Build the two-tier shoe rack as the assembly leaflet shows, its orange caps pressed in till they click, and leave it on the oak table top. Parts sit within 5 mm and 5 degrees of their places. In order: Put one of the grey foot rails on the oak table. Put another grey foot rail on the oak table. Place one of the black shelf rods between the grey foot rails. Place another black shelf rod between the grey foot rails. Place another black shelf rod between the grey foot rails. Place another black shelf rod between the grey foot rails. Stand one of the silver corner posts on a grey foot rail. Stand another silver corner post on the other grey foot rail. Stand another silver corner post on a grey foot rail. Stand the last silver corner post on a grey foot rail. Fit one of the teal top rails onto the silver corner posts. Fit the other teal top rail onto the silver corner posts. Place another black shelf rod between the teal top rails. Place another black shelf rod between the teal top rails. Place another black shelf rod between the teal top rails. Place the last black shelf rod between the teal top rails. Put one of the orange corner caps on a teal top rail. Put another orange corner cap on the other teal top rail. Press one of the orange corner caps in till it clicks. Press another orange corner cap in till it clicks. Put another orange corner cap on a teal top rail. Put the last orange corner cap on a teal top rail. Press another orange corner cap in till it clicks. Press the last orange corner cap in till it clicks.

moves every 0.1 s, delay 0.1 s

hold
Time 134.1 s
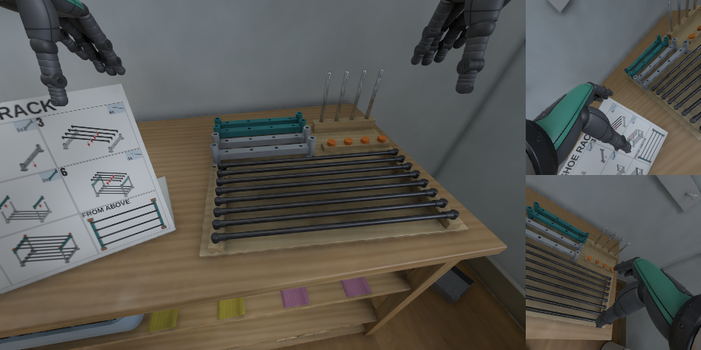C542 R561525329500600499510501599096t515488623i521606624m504606625r487607622l472604602e613519256 L439525330500600500489500401096t515512623i521394624m504394625r487393622l472396602e381525263 E506528

E494499
E483497
E474496
E478496
hold
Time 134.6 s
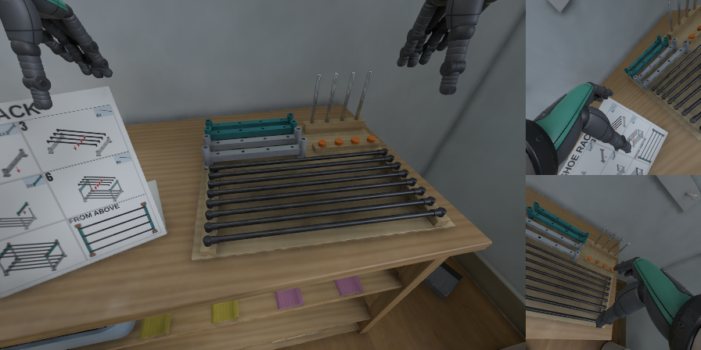C541 R554525333500600499504501600096t515488623i521606624m504606625r487607622l472604602e610520263 L433525326500600500495500400096t515512623i521394624m504394625r487393622l472396602e379525255 E502527

hold
hold
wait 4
Lr500501500
Li501500500m501500500r500518501l500505503
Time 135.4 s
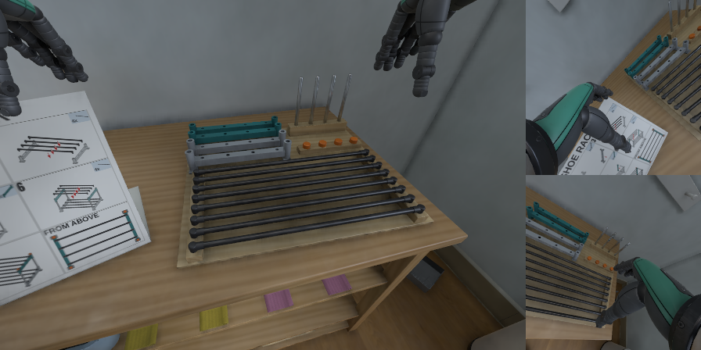C541 R551525334500600499501501600096t515488623i521606624m504606625r487607622l472604602e609520266 L430525324500600500498500400096t515512623i521394624m504394625r487393622l472396602e378525251 E500527

Li502500500r500547490l503533506
Li502500500m502500500r502562461l507560489
Lr503542450l507556459
Lr501516459l502527455
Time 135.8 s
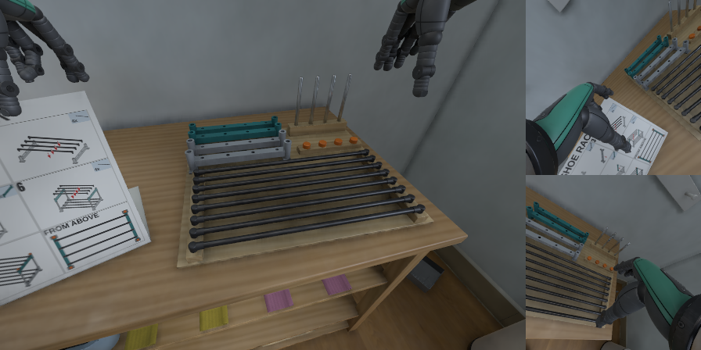C541 R551525334500600499501501600096t515488623i521606624m504606625r487607622l472604602e609520266 L430525324500600500498500400096t515512623i523395624m506394625r489454596l477447600e378525251 E500527

Lr501502482l501504471
Lr500500494
Lr500500498l500499497
Rr500499500 Ll500500498
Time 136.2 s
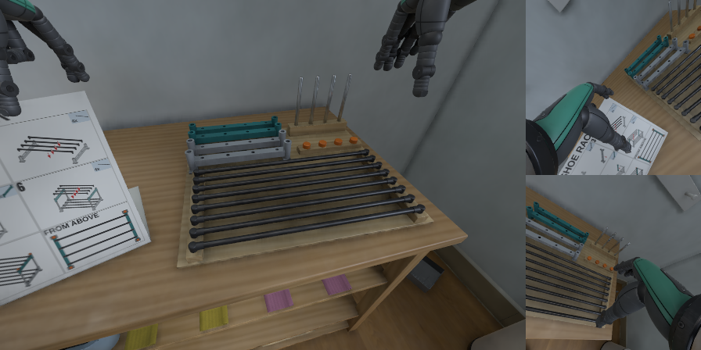C541 R551525334500600499501501600096t515488623i521606624m504606625r487607622l472604602e609520266 L430525324500600500498500400096t515512623i523394624m506394625r490460567l478461561e378525251 E500527

Ri501500500m501500500r500482501l500495503 Lr500500499
Ri502500500r501452490l503467506
Ri502500500m502500500r502439461l507440489 Ll501500500
Rr502458450l507444459
Rl502473455
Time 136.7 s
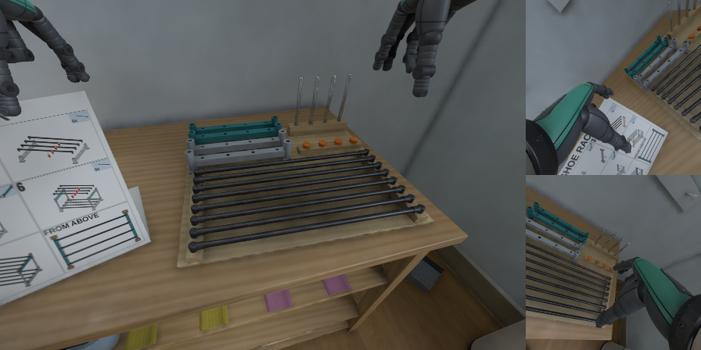C541 R551525334500600499501501600096t515488623i523605624m506606625r489546596l477553600e609520266 L430525324500600500498500400096t515512623i523394624m506394625r490460566l479461559e378525251 E500527

Rr501498482l501496474
hold
Rt500502501i500495501m500498500r500500495l501500496 L501500500t500498501i500505501m500502500
Rt500507501i500489501m500492500 L508506503503502500500t500493501i500511501m500508500
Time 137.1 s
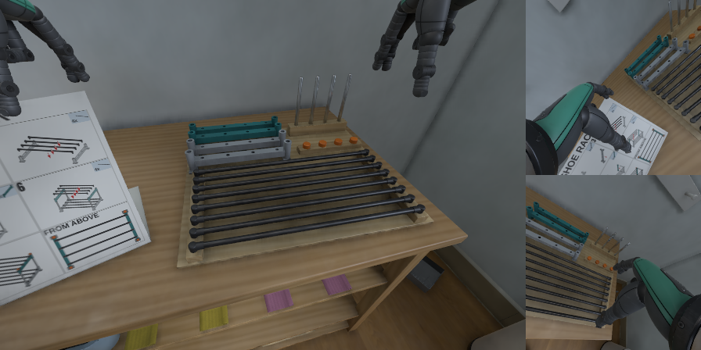C541 R551525334500600499501501600096t515488623i523606624m506606625r490540569l479539564e609520266 L430525324500600500498500400096t515512623i523394624m506394625r490460566l479461560e378525251 E500527

Rt500511501i500486501m500488500 L517513506506505501500t500489501i501514501m500512500
Rt500513501i501488500m500488500 L525521509510505501500t500488501i501512500m500512500
Rt500512500i501489500m500488500 L531526510513503501500t500488500i500511500m500512500
Rt500512500i500489500m500488500 L534528509514500500500t500488500i500511500m500512500
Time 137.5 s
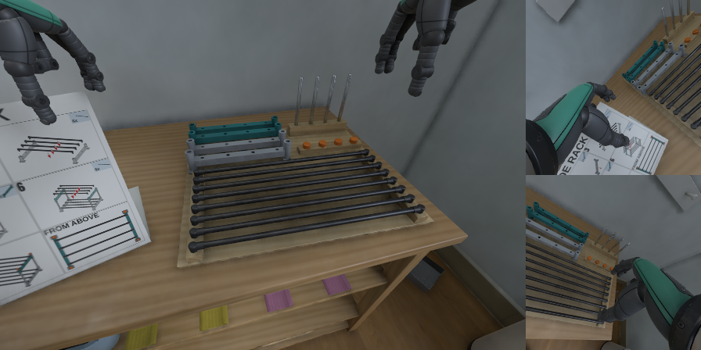C541 R551525334500600499501501600075t515501625i524589626m506593625r490540566l479539560e609520266 L438532327499599511493511401075t515499625i524411626m506407625r490460566l479461560e378528251 E500527

Rt500512500i500489500m500488500 L535526508512498499500t500488500i500511500m500512500
Rt500512500i500488500m500488500 L530520506508496498500t500488500i500512500m500512500
Rt500510500i500490500m500488500 L523514505505496498500t500490500i500510500m500512500
Rt500510500m500495500 L513507503t500490500i500506500m500505500
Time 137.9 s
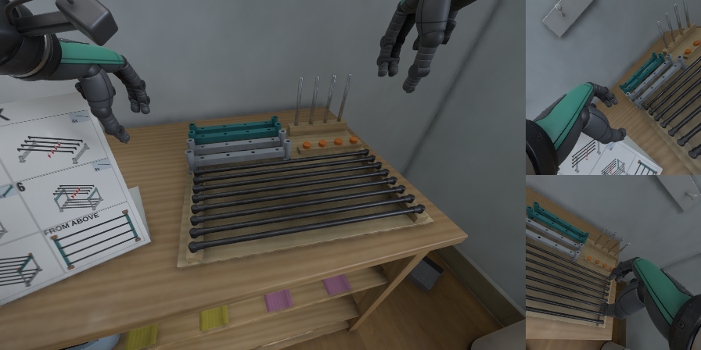C541 R551525334500600499501501600048t515514625i524576626m506579625r490540566l479539560e609520266 L450541331500597524496524403048t515486625i524424626m506421625r490460566l479461560e379530255 E500527

R500499499t500502500m500495500 Lt500497500i500503500m500505500
Rt500503500m500496500 L500500499t500497500
Rt500502499i500498499m500498499l500500499 Lt500498499i500502499m500502499
Rt501512497i499494498m500495498r500500498l500500498 Lt500488497i499506498m500505498r500500498l500500498
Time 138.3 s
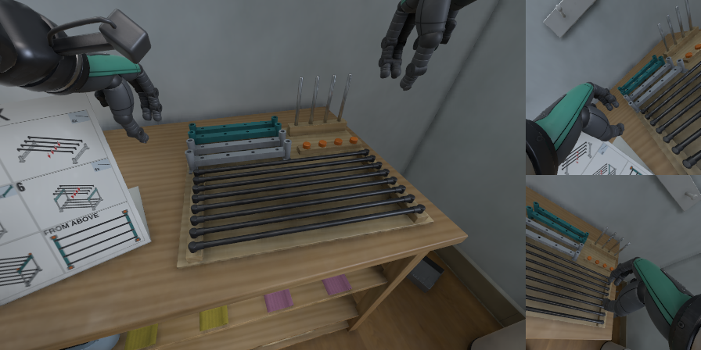C541 R551525334500600499501501600033t515522625i524570626m506570625r490540566l479539560e609520266 L453543331500596527498527404033t515478625i524431626m506430625r490460566l479461560e381531257 E500527

Rt500501500i500499500m500499500r500500501l500500499 Lt500499500i500501500m500501500r500499500l500499500
Rt500507499i500497500m500496500r500500499l500501499 Lt500493499i500503500m500503500r500500499l500500499
Rt499496501i501503501m500502501r500500501l500500501 Lt500504501i500496501m500498501r500500501l500500501
hold
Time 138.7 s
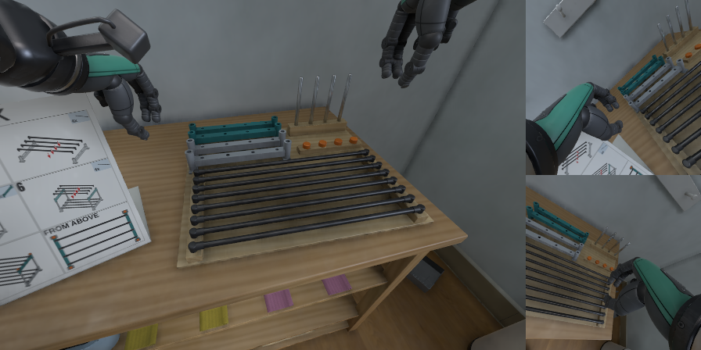C541 R551525334500600499501501600023t515529623i523566625m506567625r490540565l479539559e609520266 L453543331500596526498526404023t515471623i524434625m506432625r490460565l479461559e380531257 E500527

R499500500500500501500
R495502500499500503500
R490504500499499507500
R483505500498499511500
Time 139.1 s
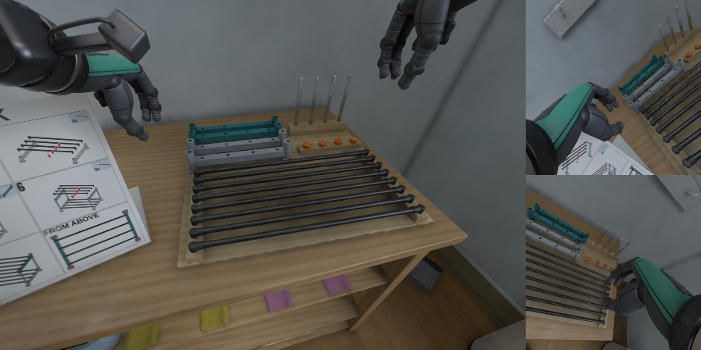C541 R549526334497600499501501600029t515525624i524569625m506569625r490540566l478539560e609521266 L453542331500596526498526404030t515475624i523431625m506430625r490460566l478461559e380531257 E500527

R478506500497500516500e502504499
R472507499495500520500e502505499
R468506497493501524500e503508499
R463504495491502529500e503509499 Le500497499
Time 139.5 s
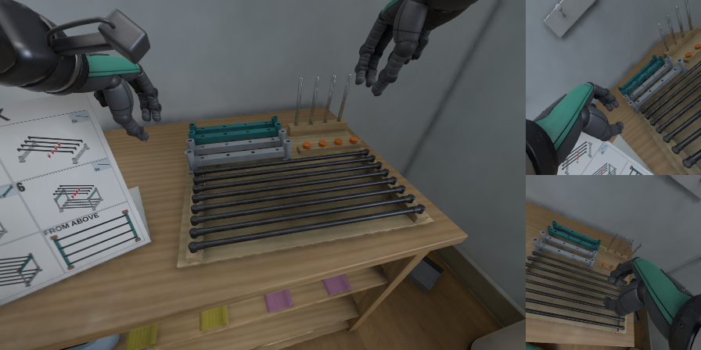C541 R538528334473596493500507600030t515525624i524569625m506569625r490540566l478539560e610523266 L453543332500596526498526404030t515475624i523430625m506430625r490460566l478461559e380531257 E500527

R461501495488503533500e503511499
R459494494485504537500e503512499
R460489493480506540500e503513499
R464482495476509544500e504513497
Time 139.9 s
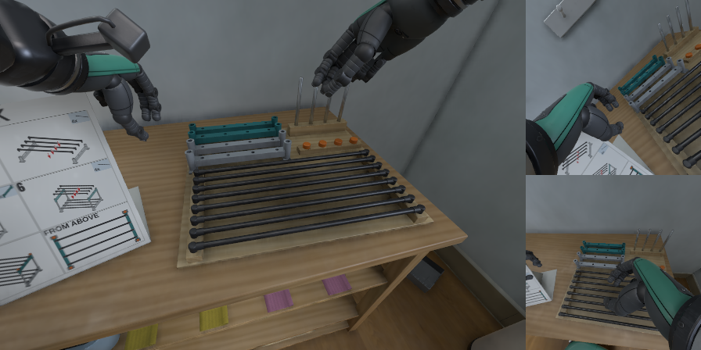C541 R522527332436575482498521598030t515525624i524569625m506569625r490540566l478539560e611526266 L453542331500596527498527404030t515475624i523430625m506430625r490460566l478461559e380530257 E500527

R470475500471511547500e504516497
R479469505466512549500e504517497
R489466513462513550500e504516496
R500465520459514551500e504515495
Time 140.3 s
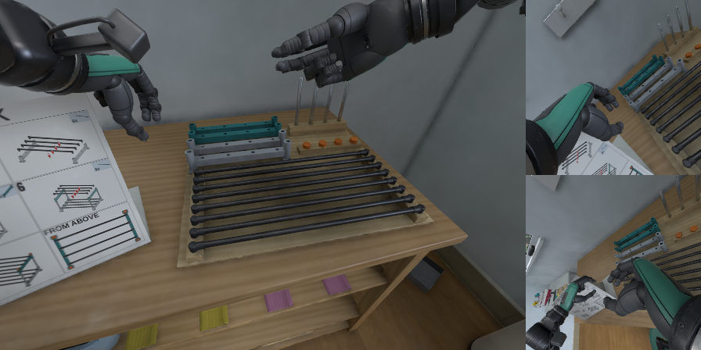C541 R508515331403511477487554583030t515525624i524569625m506569625r490540566l478539560e612532265 L453542331500596526498526404030t515475624i523430625m506430625r490460566l478461559e380530257 E500527

R510466524457514552500e505514493
R516469523458512551500e505514493
R519471517460510549500e504512494
R519475511462508547500e504510494
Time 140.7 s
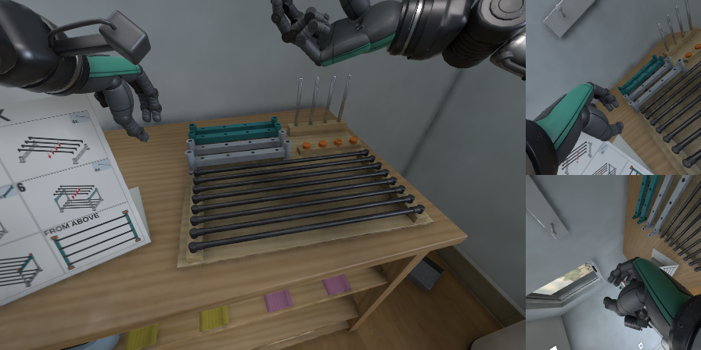C541 R511499342422439512451572550030t515525624i524569625m506569625r490540566l478539560e614538263 L453543332500596526498526404030t515475624i523430625m506430625r490460566l478461559e380530257 E500527

R520480506462506546500e503508495
R522487505460505547500e503506496
R526500509456504548500e501506498
R529511513453503551500e500505499
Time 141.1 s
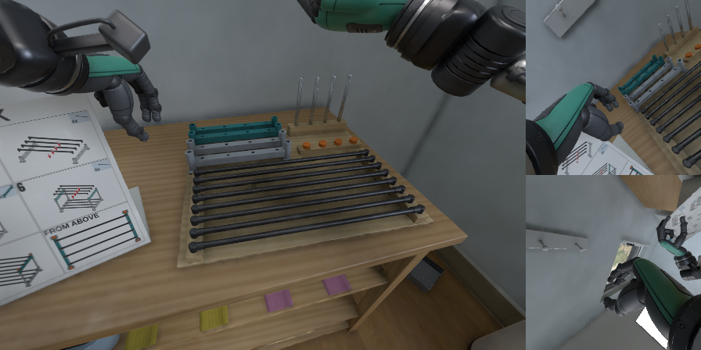C541 R523489348483426565410538520030t515525624i524569625m506569625r490540566l478539560e615541261 L453542331500596526498526404030t515475624i523430625m506430625r490460566l478461559e380530257 E500527

R530522515451503552500e500503499
R529530512453505550500e500501500
R526535507457507548500e500500500
R522539501460509546500
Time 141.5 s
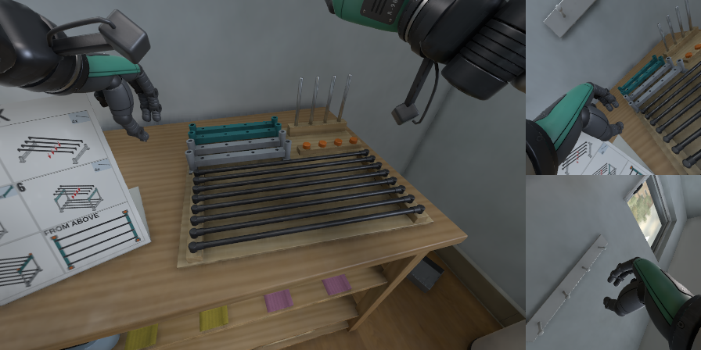C541 R536500354520479596403485517030t515525624i524569625m506569625r490540566l478539560e615542260 L453542331500596526498526404030t515475624i523430625m506430625r490460566l478461559e380530257 E500527

R517539495463511543500e501499499
R514539489465513539500e500498500
R512536484468514535500e499498500
R509534481470515532500
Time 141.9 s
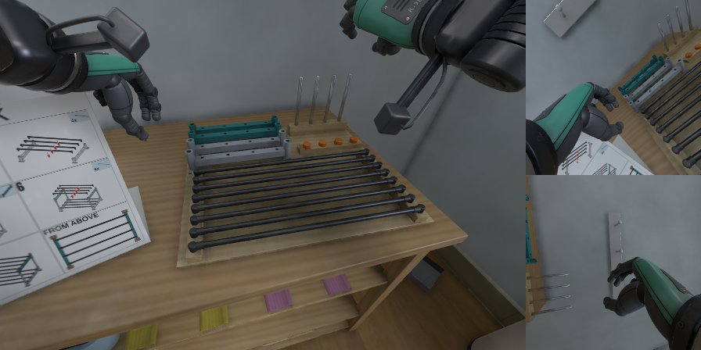C541 R544521351525552581436446554030t515524624i524569625m506569625r490540566l478539560e616542260 L453542331500596526498526404030t515475624i523430625m506430625r490460566l478461559e380530257 E500527

R507530480473516528500e500499501
R506527479476516524500e501499500
R505523479479515520500e500498500
R504519480482514516500
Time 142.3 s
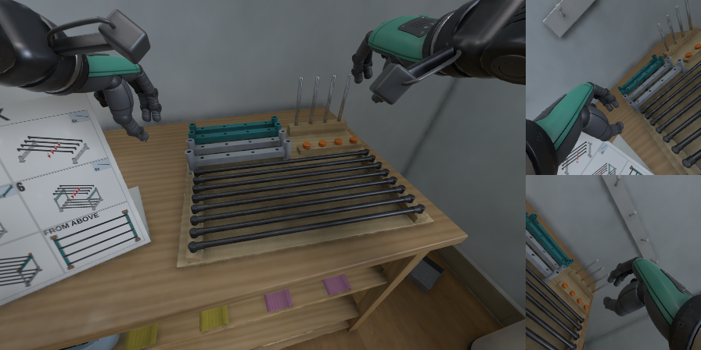C541 R546534342514583555468452581030t515524624i524569625m506569625r490540566l478539560e616542259 L453543331500596526498526404030t515475624i523430625m506430625r490460566l478461559e380530257 E500527

R504515482485513513500
R504512484487511510500
R503509487490509508500
R502506491493506505500
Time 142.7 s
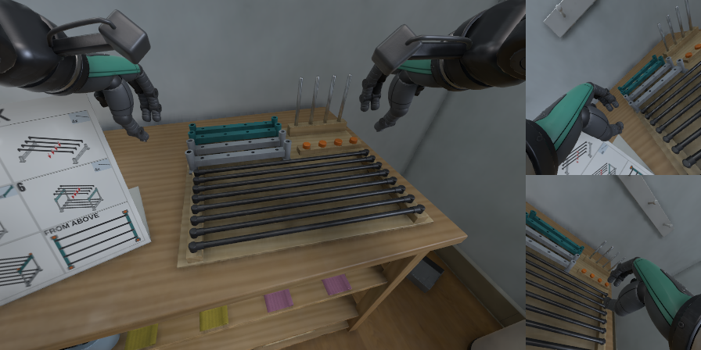C541 R548542333503595531495469595030t515524624i524569625m506569625r490540566l478539560e616542259 L453543331500596526498526404030t515475624i523430625m506430625r490460566l478461559e380530257 E500527

R501504494496504503500
hold
hold
hold
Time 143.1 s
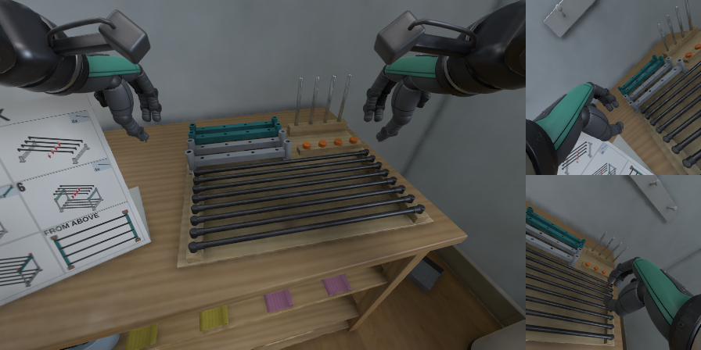C541 R548544331500596526501474596030t515524624i524569625m506569625r490540566l478539560e616542259 L453543331500596526498526404030t515475624i523430625m506430625r490460566l478461559e380530257 E500527

hold
B498503502
B494509504
B489515507
B484521509
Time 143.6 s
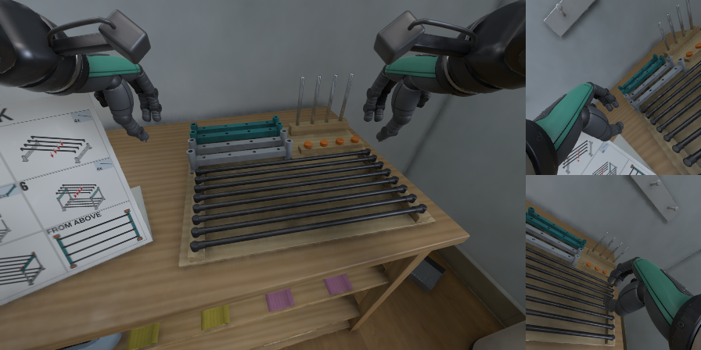C541 R548544331500597526501474597030t515524624i524569625m506569625r490540566l478539560e615542259 L453543331500597526498526404030t515475624i523430625m506430625r490460566l478461559e379530256 E500527

B480526512
B477531514
B474535516
B472539517
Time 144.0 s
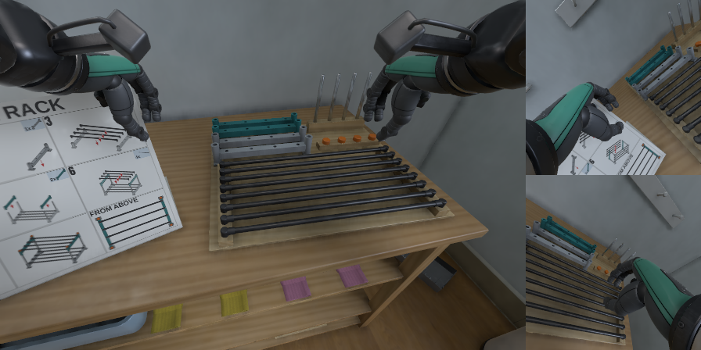C541 R548544331500596526501474596030t515524624i524569625m506569625r490540566l478539560e615542259 L453543331500596526498526404030t515475624i523430625m506430625r490460566l478461559e380530257 E500527

B469542519
B467544520
B466546521
B466546521
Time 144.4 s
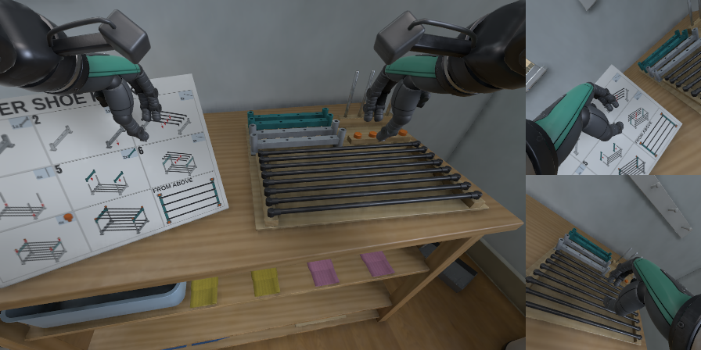C541 R548544331500596526501474596030t515524624i524569625m506569625r490540566l478539560e616542259 L453543331500596526498526404030t515475624i523430625m506430625r490460566l478461559e380530256 E500527

B465546521
R500500500499500500500 B466545521
B467544520
B469542519
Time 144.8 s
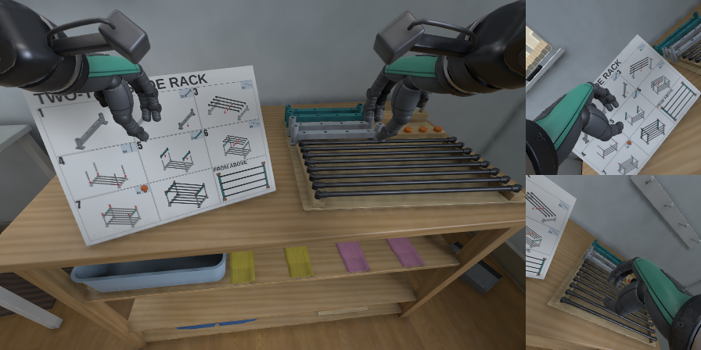C541 R548544331500597526501474597030t515524624i524569625m506569625r490540566l478539560e616542260 L453543331500596526498526404030t515475624i523430625m506430625r490460566l478461559e380530257 E500527

R501500500 B471539518
B475535516
B478530514
B482525511
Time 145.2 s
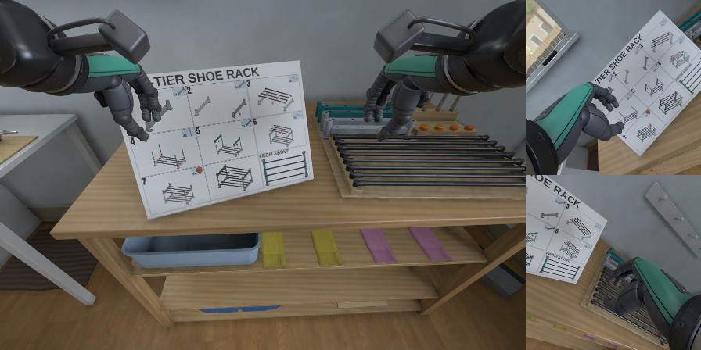C541 R548543331501597526501474597030t515524624i524569625m506569625r490540566l478539560e616542260 L453543332501596527498527404030t515475624i523430625m506430625r490460566l478461559e381530257 E500527

B485520509
B490514507
B494508504
hold
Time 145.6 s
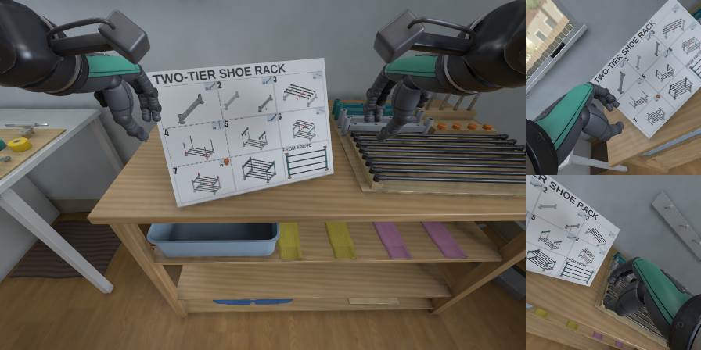C541 R548543331501597526501474597030t515524624i524569625m506569625r490540566l478539560e616542260 L453543332501596527498527404030t515475624i523430625m506430625r490460566l478461559e381530257 E500527

hold
hold
hold
hold
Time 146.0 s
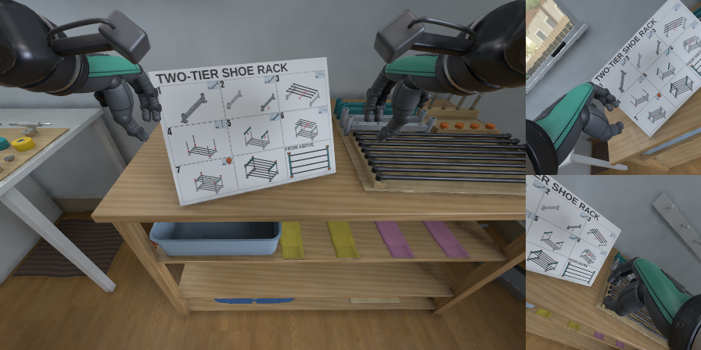C541 R548544331500597525501475597030t515524624i524569625m506569625r490540566l478539560e615542260 L453543331500596526498526404030t515475624i523430625m506430625r490460566l478461559e380530256 E500527

hold
hold
hold
R498512505502497500500 L505511499502497500500
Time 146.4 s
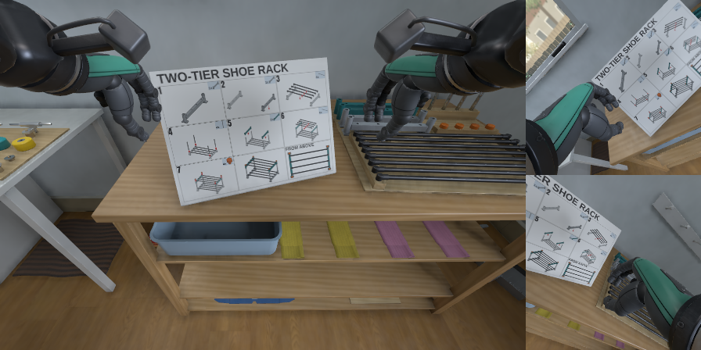C541 R548544331500597526501474597030t515524624i524569625m506569625r490540566l478539560e616542260 L453543331500596526498526404030t515475624i523430625m506430625r490460566l478461559e380530257 E500527

R496524511503494500500 L511524497503494500500
R495537517504492501500 L517536496504492501500
R494542520506491501500 L520542496505491501500
R493546521506490501500 L521545495506490501500
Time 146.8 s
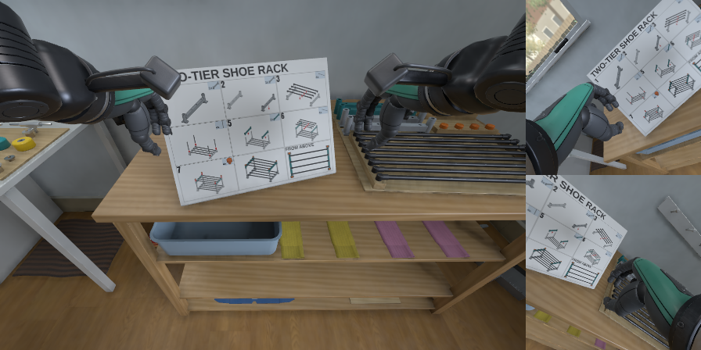C541 R547552335498596529494471596030t515524624i524569625m506569625r490540566l478539560e617546257 L457551331498595530505530405030t515475624i523430625m506430625r490460566l478461559e382533260 E500527

R492546521506490501500 L520545495506489501500e518517525
R493546521506490501500 L519546495506489501500e522518526
R494547521506490501500 L519546496506490501500e525521525
R495548518505492501500 L515547499504493501500e522524519
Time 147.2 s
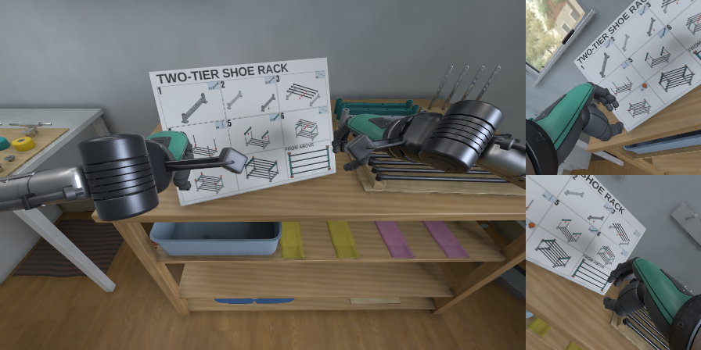C541 R543571344493593536481463591030t515524624i524569625m506569625r490540566l478539560e618553253 L465570329492592537519538409030t515475624i523430625m506430625r490460566l478461559e390540270 E500527

R496546515504495501500 L510545503503495501500e517522512
R498539510 L504539505e510518505
R499528506 L501528505e505511501
R500516503 L500516502
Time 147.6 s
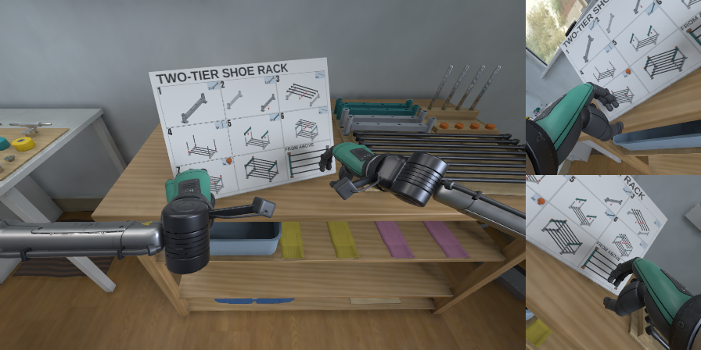C541 R542592351489591540474458587030t515524624i524569625m506569625r490540566l478539560e615561251 L469590330488591541525542413030t515475624i523430625m506430625r490460566l478461559e397550275 E500527

R500505501
R500500500500500500500
hold
hold
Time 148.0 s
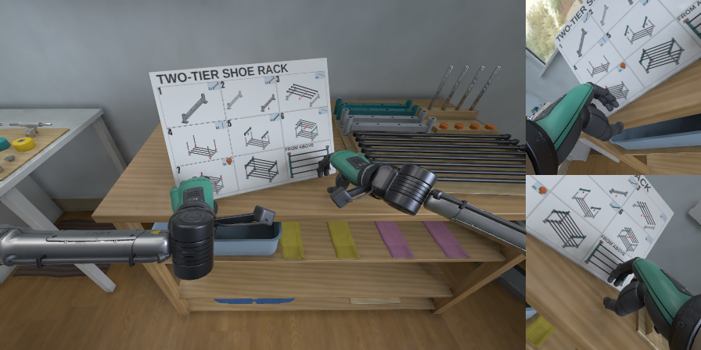C541 R542594352489591540474458587030t515524624i524569625m506569625r490540566l478539560e615561252 L470593331488591541525542413030t515475624i523430625m506430625r490460566l478461559e398551275 E500527

R498499507 L497499507
R496499513 L495499514500500499500
R495499517 L494499518
R496499517 L495499519
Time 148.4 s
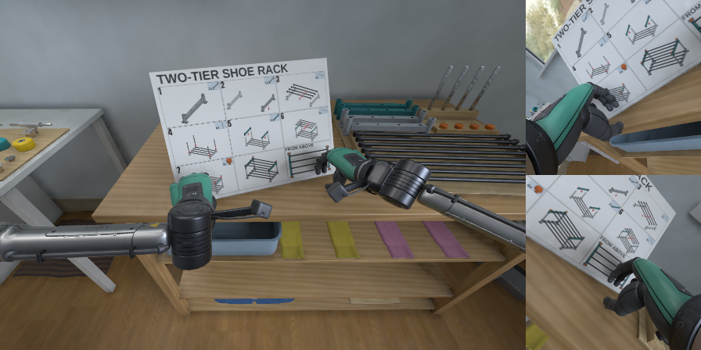C541 R541594355489591540474458587030t515524624i524569625m506569625r490540566l478539560e614562254 L468593335488591540526542413030t515475624i523430625m506430625r490460566l478461559e397550275 E500527

R497499517500502500500 L496499522501502500500
R498499517500504500500 L498499527501504500500e499495501
R499500519500504500500e490502513 L497500530500505500500e500494502
R499500520501504500500e489501513 L498500532500505500500e501495502
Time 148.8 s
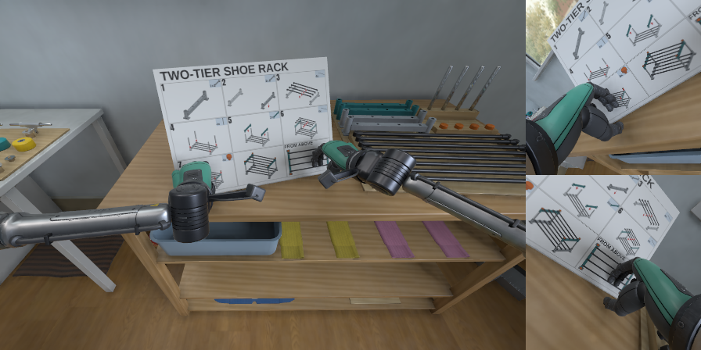C541 R540594364490591540478459588030t515524624i524569625m506569625r490540566l478539560e608564261 L467592346490591541522543412030t515475624i523431625m506431625r490460566l478461559e397548275 E500527

R499499520501505500500 L497500531500505500500e502497502
R499499519500505500500 L497499531500505500500e503497503
R500500519500505500500 L497499531500505500500e504498504
R500500520500505500500 L498499532501504499500e505498505
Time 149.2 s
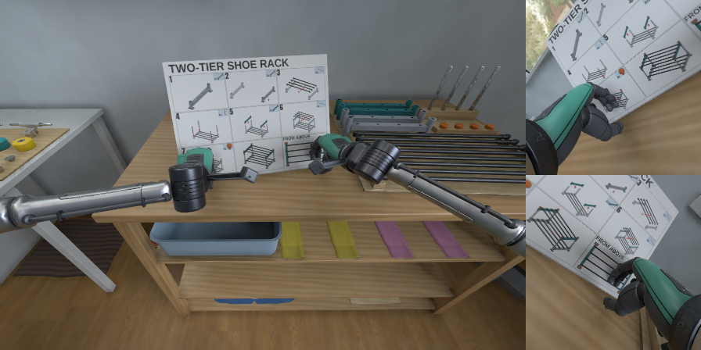C541 R540594371493591541483459589030t515524624i524569625m506569625r490540566l478539560e604565265 L466593358492591541516542411030t515475624i523431625m506431625r490460566l478461559e398548276 E500527

R499500520500504500500 L498499531501504499500
R499499519501504500500 L498500531500505500500
R499500519501505500500 L497499531500505500500
R499500520500505500500 L498500531500505500500
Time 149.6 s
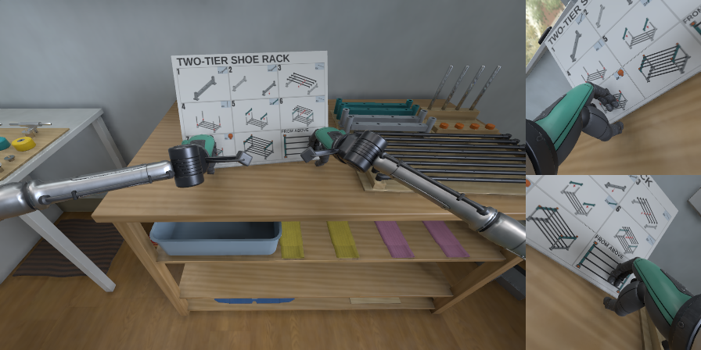C541 R540594379495591542489458590030t515524624i524569625m506569625r490540566l478539560e599566270 L466592371495591542510542410030t515475624i523431625m506431625r490460566l478461559e400547279 E500527

R499500520500505500500 L497500531501505500500
R500499519500505500500 L498500531501505500500e512497509
R500499519500505500500 L497499531500504500500
R500499519501504500500 L498499531500504500500
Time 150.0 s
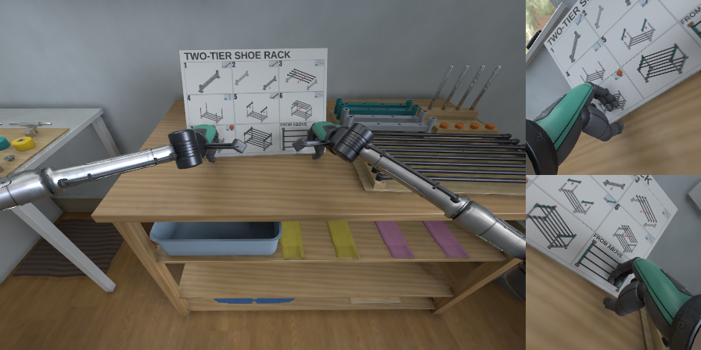C541 R540594388498591541496459591030t515524624i524569625m506569625r490540566l478539560e590566276 L465592386498591542504542409030t515475624i523431625m506431625r490460566l478461559e406546283 E500527

R499500518501504499500 L498500528500504499500
R499500516500504499500 L498500524501504499500
R499499509 L498499515
R500500503
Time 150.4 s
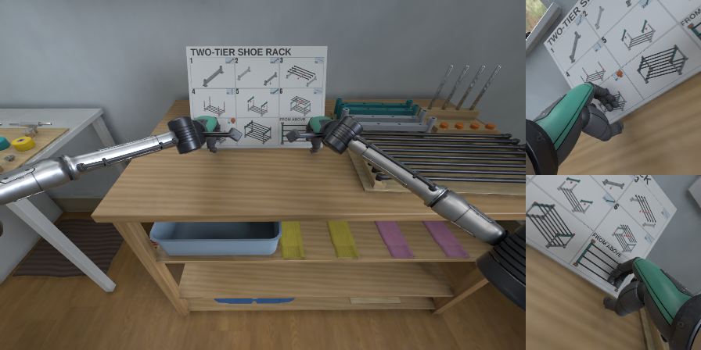C541 R539594394501591541500459591030t515524624i524569625m506569625r490540566l478539560e585565279 L464592395501590543499543410030t515475624i523430625m506431625r490460566l478461559e411546285 E500527

hold
hold
hold
B501500500
B502500500
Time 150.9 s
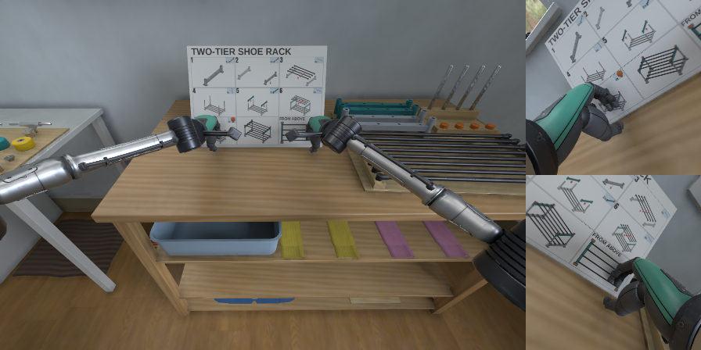C541 R539594395501591542500458591030t515524624i524569625m506569625r490540566l478539560e584565280 L464592396501590543499543410030t515475624i523430625m506430625r490460566l478461559e412546286 E500527

B504500500
B506500500
B507500500
B508500500
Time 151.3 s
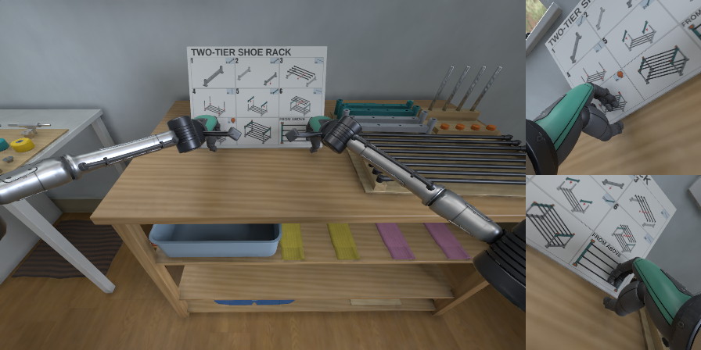C541 R539594395501591542500458591029t515524624i524569625m506569625r490540566l478539560e584565280 L464592396501590543499543410030t515475624i523431625m506431625r490460566l478461559e412546285 E500527

R500500500 B509500500
B510500500
Rm501501500 B511500500
B511500500
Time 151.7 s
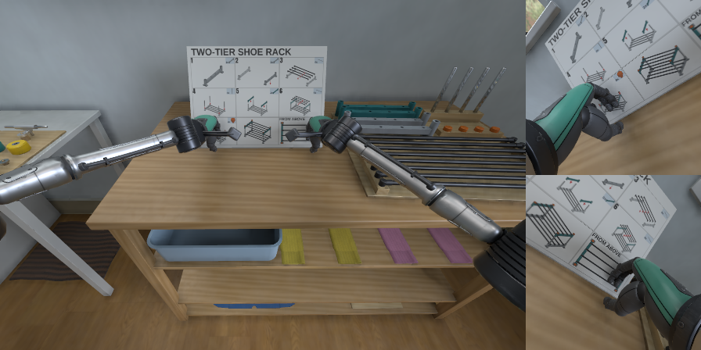C541 R539594395501591542500458591030t515524624i524569625m506569625r490540566l478539560e584565279 L464592396501590543499543410030t515475624i523431625m506431625r490460566l478461559e412546285 E500527

B510500501
Rm500500501 Lm501500501 B510500501
B509500500
B508500500
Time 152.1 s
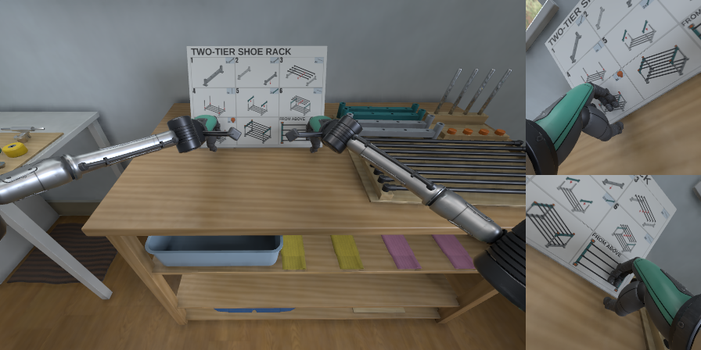C541 R540594395501591542500458591030t515524624i524569625m507569626r490540566l478539560e584565280 L464592396501590543499543410030t515476624i523431625m507431626r490460566l478461559e412546286 E500527

B507500500
L500500500m500499500 B506500500
Rm500501500 B505500500
hold
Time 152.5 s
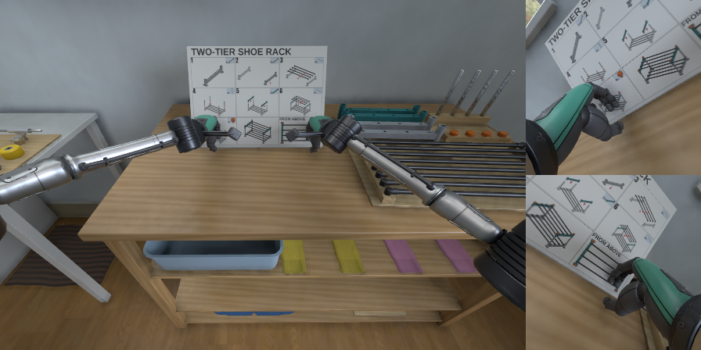C541 R540594395501591542500458591030t515524624i524569625m507569626r490540566l478539560e584565280 L464592396501590543499543410030t515476624i523431625m507431626r490460566l478461559e412546285 E500527

hold
Rm499501499 Lm499499499 B501500500
B503500500
Lm499500500 B505500500
